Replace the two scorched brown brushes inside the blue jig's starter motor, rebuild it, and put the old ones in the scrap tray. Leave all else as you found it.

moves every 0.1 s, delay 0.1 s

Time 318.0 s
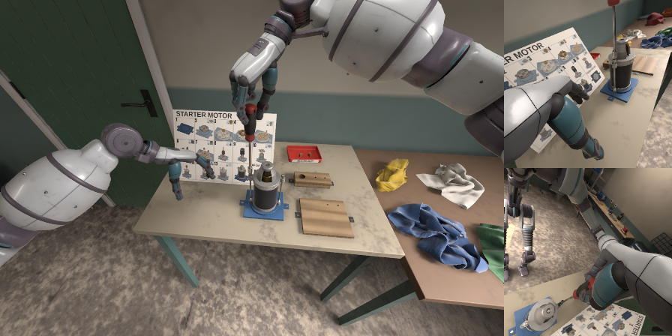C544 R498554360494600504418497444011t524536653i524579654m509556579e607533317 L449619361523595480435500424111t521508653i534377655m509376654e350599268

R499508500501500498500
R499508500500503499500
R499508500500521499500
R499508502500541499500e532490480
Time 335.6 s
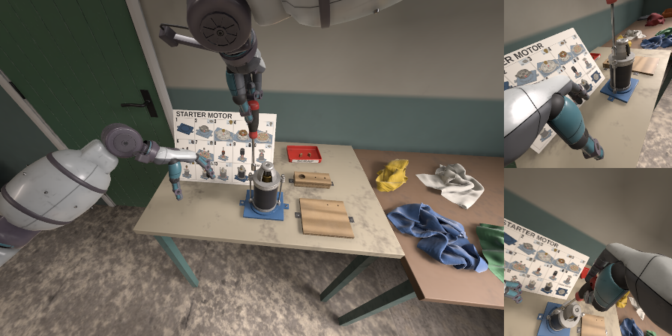C544 R495554363505600506524493597009t513538651i524579655m509556579e588467300 L449619361524595480435500424111t521508653i534377655m509376654e350599268

R503501497500449502500e563533485
R503502498499454502500
R502500498499459502500
R502500499500464502500e530531496
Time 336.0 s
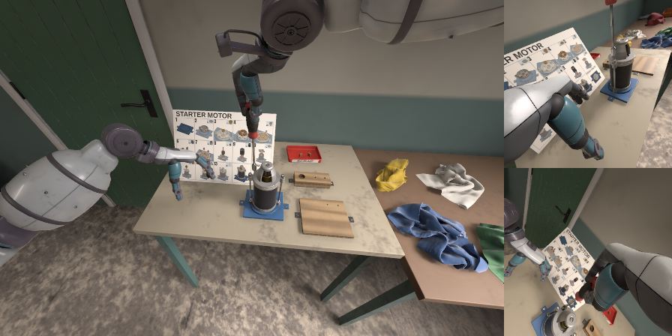C544 R496554362500600507455494589009t513538651i524579655m509556579e612479294 L449619361523595480435500424111t521508653i534377655m509376654e350599267

R502501499500466501500
R502500499499466501500
R502501499499466501500
R502501500499466501500
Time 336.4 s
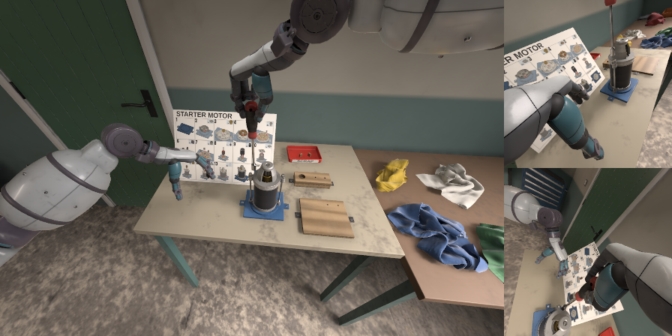C544 R496554361496600506419493559009t513538651i524579655m509556579e623491294 L449619361523595480435500424111t521508653i534377655m509376654e350599268

R502501500499466501500e503541516
R502501500498464501500
R502501499499461500500e488538523
R501502499499458500500e477534528
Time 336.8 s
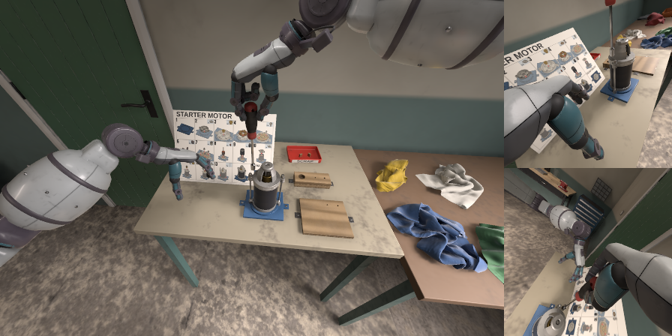C544 R498555361493600503400493507009t513538651i524579655m509556579e623512303 L449620361523595480434500424111t521508653i534377655m509376654e350599268

R501500501499452500500e468530531
R501499501498448500500e457523534
R501501501498461500500
R499499500499481500500
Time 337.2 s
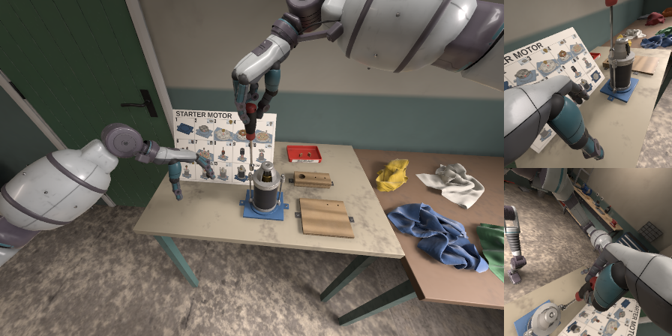C544 R498554360492600499414493450009t514538651i524579655m509556579e613520312 L449619361523595480434500424111t521508653i534377655m509376654e350599267

hold
R501499498
hold
R500500501499500499500
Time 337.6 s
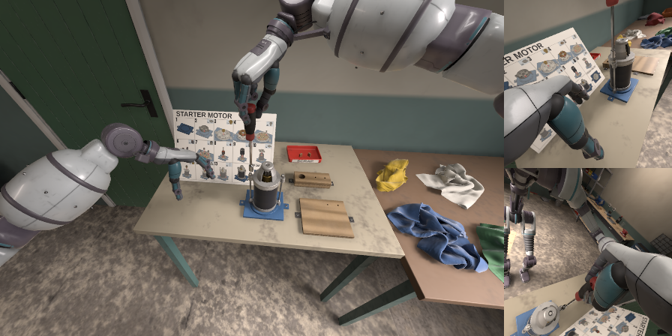C544 R499554361493600498418493443009t514538651i524579655m509556579e608522315 L449619361523595480434500424111t521508653i534377655m509376654e350599268

R499500501
hold
hold
R502502498t514540483
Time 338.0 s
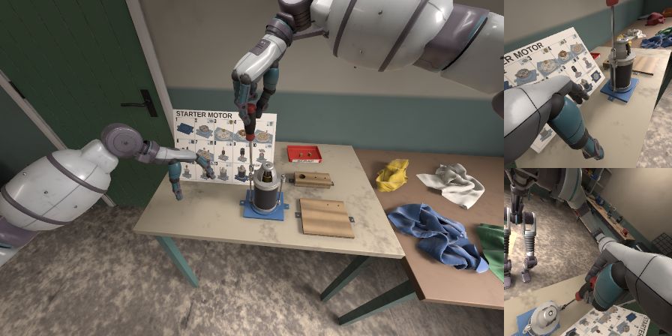C544 R498554360493600497418493443009t514538651i524579655m509556579e608521315 L449619361523595480434500424111t521508653i534377655m509376654e350599267

R502505498
R502508499
R500509500500502500500
R499507500500518500500e517496489
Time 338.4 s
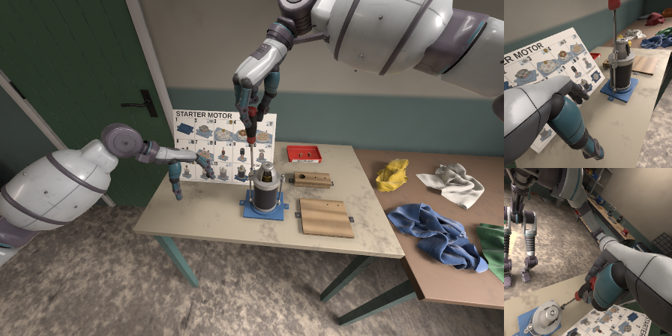C544 R499556360493600497418493444009t515538652i524579655m509556579e609523315 L449619361523595480435500424111t521508653i534377655m509376654e350599268

R498507500500539500500e535486475
R499507499501549500500e542478467
R499507499501547501500e534474469
R497507501501543501500e523469473 L500500501
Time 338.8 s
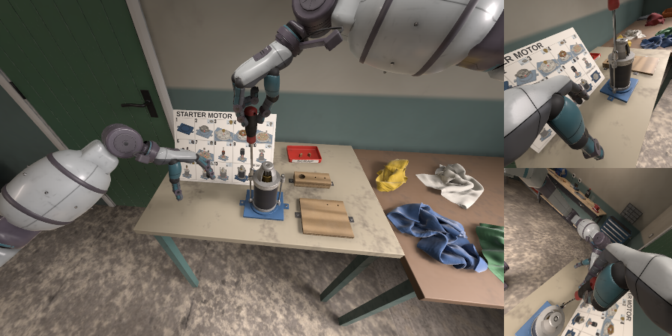C544 R498556360493600501401493491009t515538652i524579655m509556579e619517308 L449619361523595480435500424111t521508653i534377655m509376654e350599268

R496506503501540500500e515464476
R497506502501536500500e507463480
R498506501501533500500e499459483
R499506502501533500500e493459486
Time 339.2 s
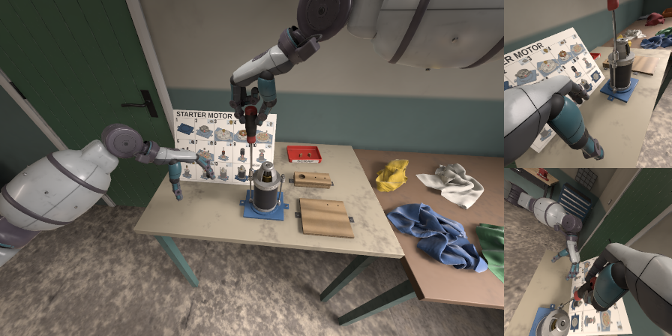C544 R497556360494600504410493543009t515538652i524579655m509556579e625503298 L449619361523595480435500424111t521508653i534377655m509376654e350599268

R499506502501533500500e488464491
R498506502501533500500e489485501
R497506503501533500500e489505512
R498506504501536500500e486517521
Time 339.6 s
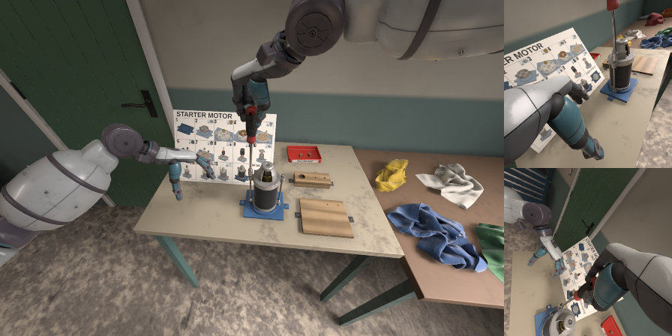C544 R496557361497600506443493582009t516538652i524579655m509556579e621491296 L449619361523595480435500424111t521508653i534377655m509376654e350599268

R498506505500541500500e473504523
R497506505501547499500e458485523
R496506504501553499500e442473523
R496506504501557499500e432473524
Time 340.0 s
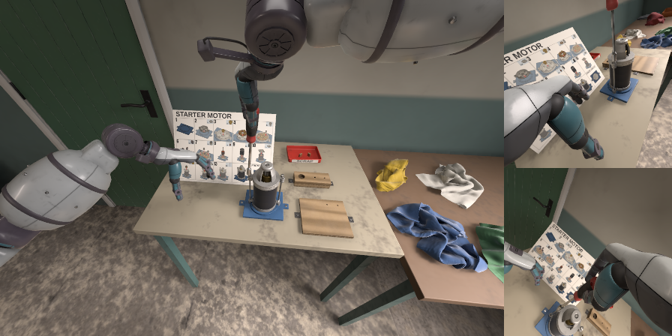C544 R495557362500600506502494600009t516538652i524579655m509556579e606487305 L449619361523595480434500424111t521508653i534377655m509376654e350599268

R497506506501559498500t511540483e427478524
R499506506501559498500e425478519
R501506506501559498500e429486516
R502506505500560497500e431487511
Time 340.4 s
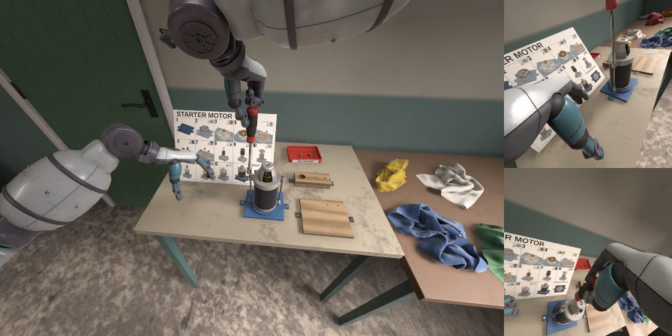C544 R495557364504600504575495566009t515538651i524579655m509556579e579479312 L449619361523595480434500424111t521508653i534377655m509376654e351599268

R502506504500560497500e437491508
R502506503500558498500e442489503
R503506503500551498500e457495502
R503505502500541499500e472504505
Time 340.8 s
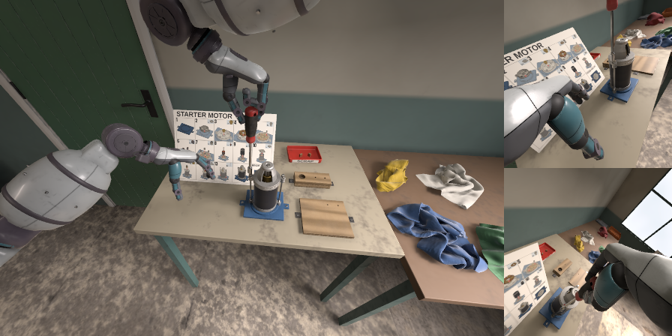C544 R496557365506600499600494501009t515538651i524579655m509556579e562475313 L449619361523595480434500424111t521508653i534377655m509376654e351599268

R502506501500534499500e481506505
R502506501499530499500e470487492
R501505501500521500500e469480488
R499504501
